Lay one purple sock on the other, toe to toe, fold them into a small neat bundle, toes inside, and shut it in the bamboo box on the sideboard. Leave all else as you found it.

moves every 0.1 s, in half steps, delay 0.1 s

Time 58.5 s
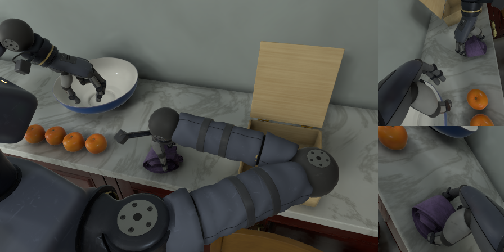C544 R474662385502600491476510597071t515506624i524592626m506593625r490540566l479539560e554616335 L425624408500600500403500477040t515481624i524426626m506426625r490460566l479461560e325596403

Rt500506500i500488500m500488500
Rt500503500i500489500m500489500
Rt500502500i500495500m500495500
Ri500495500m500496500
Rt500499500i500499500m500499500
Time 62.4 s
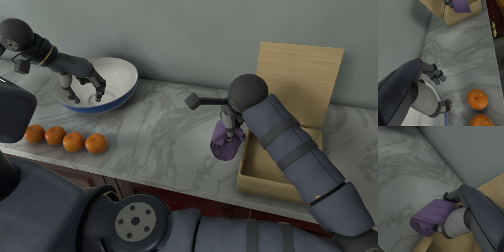C544 R523634379500600496500504600016t515530624i524562625m506562625r490541564l479540558e558611289 L425624408500600500403500477040t515481624i524426626m506426625r490460566l479461560e324596403

R608502484504512500500
R602506484502512500500
R584520487502510500500e492506472
R562536491502506498500e494506476
R534556495502504498500t500499500e492504476
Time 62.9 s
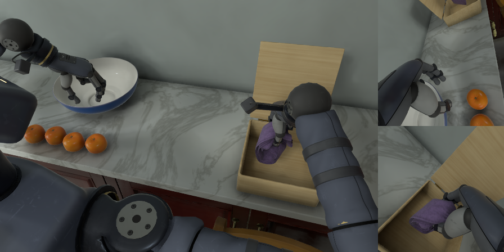C544 R551637376499600499512501599016t515530624i524562625m506562625r490541564l479540558e555613276 L425624408500600500403500477040t515481624i524426626m506426625r490460566l479461560e324596403

R512570498e494502480
R502568500
R498558500
R498548500
R500536500
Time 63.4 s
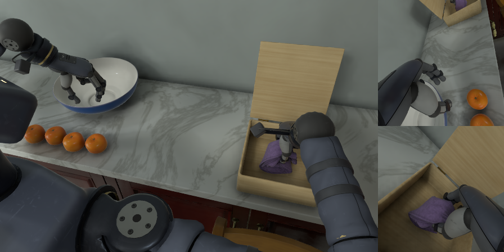C544 R556653375500600500513500599017t515530624i524562625m506562625r490541564l479540558e553613272 L425624408500600500403500477040t515481624i524426626m506426625r490460566l479461560e324596403

R500524500
R500516500
R500508500
hold
hold
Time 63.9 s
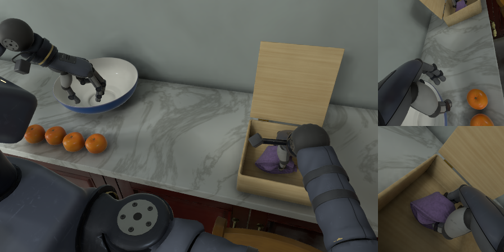C544 R556660375500600500513500599017t515529624i524562625m506561625r490541564l479540558e553613271 L425624408500600500403500477040t515481624i524426626m506426625r490460566l479461560e324596403

hold
Rt500498500i500502500m501503501l500500501
Rt500488501i500513501m501514502r500499501
Rt500477501i500525501m500524501
Rt500476500i500526500m500526500r500500501
Ri499520498m500521498r500500501
Ri499512498m500514498
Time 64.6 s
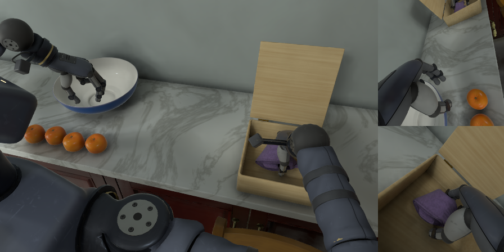C544 R556660375500600500513500599060t515509625i524585626m506584626r490540565l479540559e553613271 L425624408500600500403500477040t515481624i524426626m506426625r490460566l479461560e324596403

Ri500503500m500509499
Ri500498501m500499501
R500492500m500495501
R500480500
R500460500
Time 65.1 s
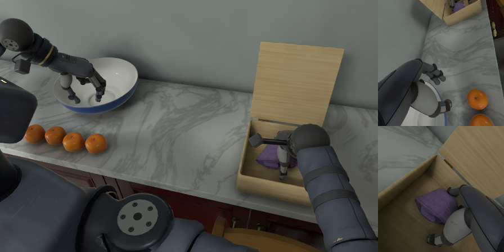C544 R556659375500600500513500599077t515502624i523593626m506594625r490540566l479540559e553613271 L425624408500600500403500477040t515481624i524426626m506426625r490460566l479461560e324596403

R498436500
R498422500
R500418500
R500430500
R500452500
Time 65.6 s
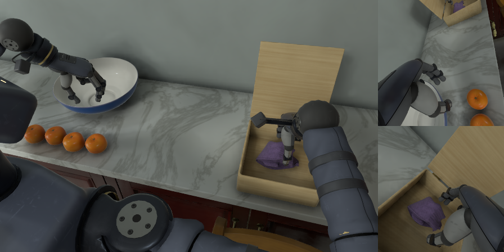C544 R556642375500600500513500599075t515502624i523592626m506592625r490540566l479540559e554613274 L425624408500600500403500477040t515481624i524426626m506426625r490460566l479461560e324596403

R500472500
hold
hold
hold
hold
R502488506t500504500i500497500m500496500
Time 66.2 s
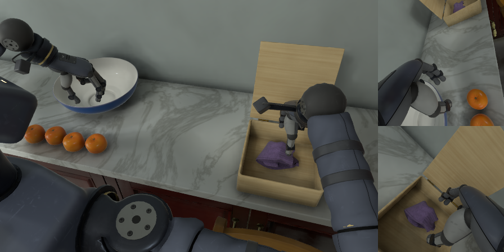C544 R556635375500600500513500599075t515502624i523592626m506592625r490540566l479540559e555613276 L425624408500600500403500477040t515481624i524426626m506426625r490460566l479461560e324596403

R506470512500502500500t500511500i500490500m500488500
R514442520502504500500t500511500i500490500m500488500
R518416528504506498500t500511500i500490500m500488500
R523402534504508498500t500510500i500489500m500488500
R523396538504508498500t500509500i500489500m500495500
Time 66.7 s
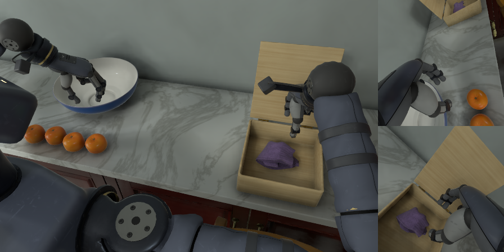C544 R558623380500600502516498599052t515513625i523581626m506579625r490540566l479540559e557612284 L425624408500600500403500477040t515481624i524426626m506426625r490460566l479461560e324596403

R523396540504508498500t500502500i500494500m500495500e509468582
R523398542504508498500t500503500i500497500m500498500
R525408550506508498500t500502499i500497499m500497499
R525424562504506500500t501510498i500494498m500495498r500500498l500500499
R525444572504506498500t500502500i501500500m499500500r499500500l500499501
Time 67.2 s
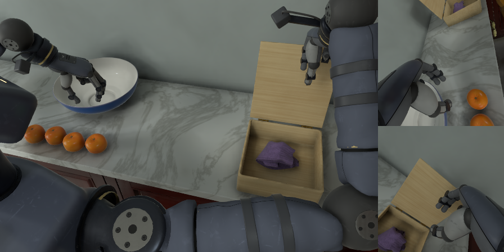C544 R565595392501600506524494597034t515522624i523570626m506570625r490540566l479540559e559603307 L425624408500600500403500477040t515481624i524426626m506426625r490460566l479461560e324596403

R523460580504506498500i500502501m500502501r500500501
R523480578502504498500i500503501r500500501
R521496570502502498500
R517506552t500499500
R513506534
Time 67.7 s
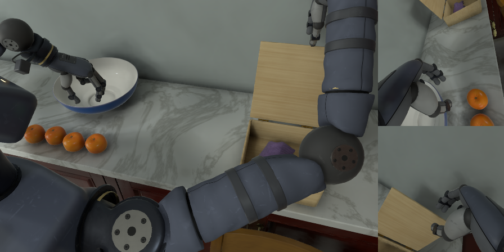C544 R571586412502600508527492596032t515524624i524570626m506571625r490540566l478539560e554594328 L425624408500600500403500477040t515481624i524426626m506426625r490460566l479461560e324596403

R506502516
hold
hold
hold
hold
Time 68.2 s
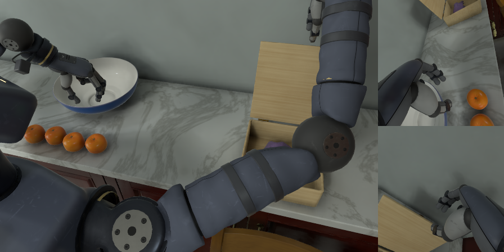C544 R572587416502600508527492596032t515523624i524570626m506571625r490540566l478539560e552593332 L425624408500600500403500477040t515481624i524426626m506426625r490460566l479461560e324596403

hold
R500500500e498514514
Re496524526
Re494526528
Re494520526
Re492522526
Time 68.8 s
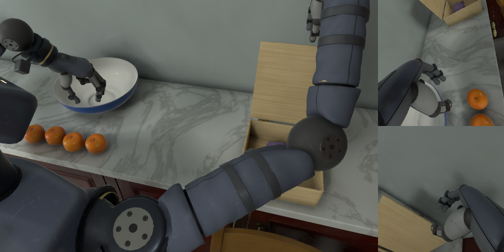C544 R573587417502600509528491596032t515523624i524570626m506571625r490540566l478539560e552597336 L425624408500600500403500477040t515481624i524426626m506426625r490460566l479461560e324596403

Re492516526
Re490516528
Re488516530
R498504500e488520526
R500512496
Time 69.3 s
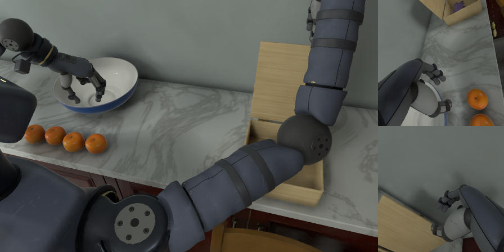C544 R572587416502600509527491596032t515523624i524570626m506571625r490540566l478539560e549602343 L425624408500600500403500477040t515481624i524426626m506426625r490460566l479461560e324596403

R500522492
R500536486500498500500
R498544482500496500500
R496540478
R492530472500498500500
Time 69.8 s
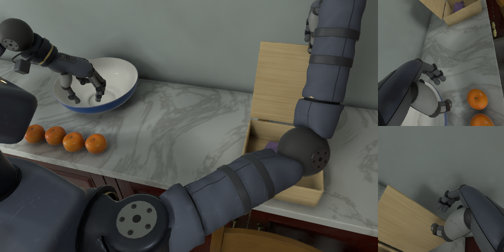C544 R572594414502600508526491596032t515523624i524570626m506571625r490540566l478539560e551611341 L425624408500600500403500477040t515481624i524426626m506426625r490460566l479461560e324596403

R489514462502498500500
R487500452504498500500e517514452
R483494442508500498500e521512434
R481494432512500498500e521518420
R481500424518500498500
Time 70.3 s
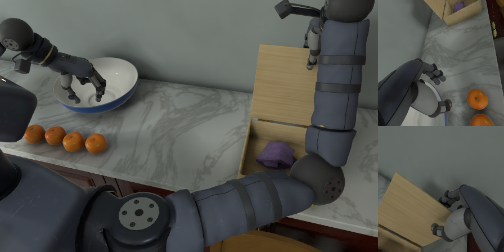C544 R569598403504599512525487596032t515523624i524571626m506571625r490540566l478539560e556617329 L425624408500600500403500477040t515481624i524426626m506426625r490460566l479461560e324596403

R481504422520500496500e512530394
R481510432518500496500e505530404
R483512446516500496500e495542436 Le498494498
R483514454516498496500e489556466
R485522450516498496500e484574482
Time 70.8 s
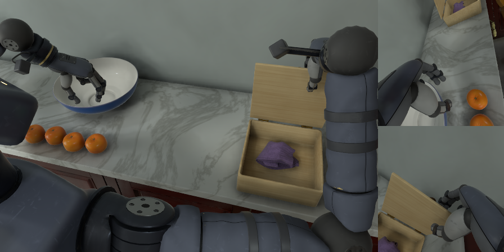C544 R565599384508595529524470592032t515523624i524571626m506571625r490540566l478539560e559626304 L425624408500600500403500477040t515481624i524426626m506426625r490460566l479461560e324596403

R485532444516500496500e476594500
R485540440518500496500e464604509
R485552436520500496500e452608497
R485562434520500496500e440612479
R485570436520500496500e424614479
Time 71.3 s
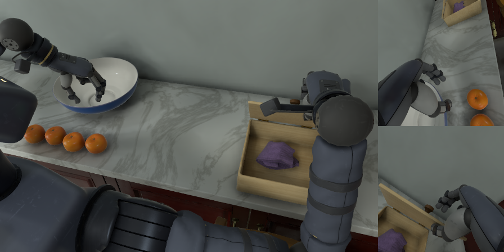C544 R560608370512588546522452585033t515523624i524571626m506571625r490540566l478539560e550652302 L425624408500600500403500477040t515481624i524426626m506426625r490460566l479461560e324595403

R487574442520500496500
R487578452520500496500t500501500
R489576462520500496500
R492570472518500496500
R494564476514500496500
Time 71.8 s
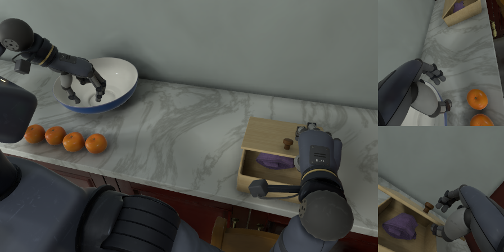C544 R557627355517576563519435573033t515523624i524571626m506571625r490540566l478539560e525681301 L425624408500600500403500477040t515481624i524426626m506426625r490460566l479461560e324595403

R494554480510500498500
R494546482508498498500
R496536484506498498500
R496528486
R496522486
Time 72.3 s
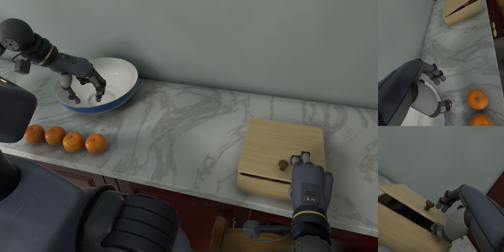C544 R556640350519568571517427566033t515523624i524571626m506571625r490540566l478539560e505692303 L425624408500600500403500477040t515481624i524426626m506426625r490460566l479461560e324595403

R496518484
R496516482t500502500e484506500
R494512478
R494500476492500502500t500501500
R494482476484500506500t500499500
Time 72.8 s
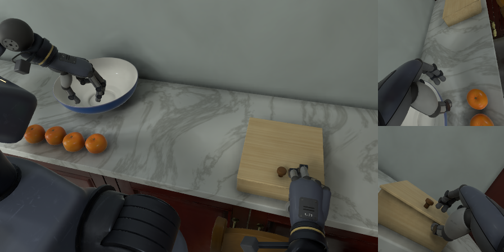C544 R554645345519568571517427566031t515524624i524571626m506571625r490540566l478539560e499693302 L425624408500600500403500477040t515481624i524426626m506426625r490460566l479461560e324595403

R496456484470500508500e585456411
R500434494458500513500e628418384
R502424500452500515500e646376386
R502428504454500513500e631354404
R498444506464500509500e591374433
